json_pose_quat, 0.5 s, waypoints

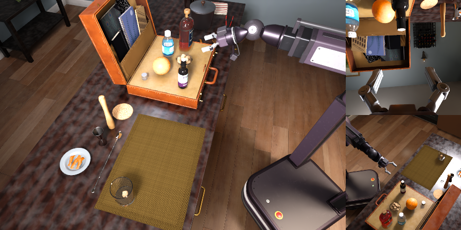R 477 -546 322, 69 -58 -44, 64 77 1, 70. Camera 960 118 895, -28 -55 -79, -88 47 -1
{"arm": {"position": [0.477, -0.546, 0.322], "rotation": [0.500, 0.291, 0.796, -0.179], "gripper": 0.070}}

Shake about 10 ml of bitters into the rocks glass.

{"arm": {"position": [0.477, -0.546, 0.267], "rotation": [0.507, 0.289, 0.791, -0.182]}}
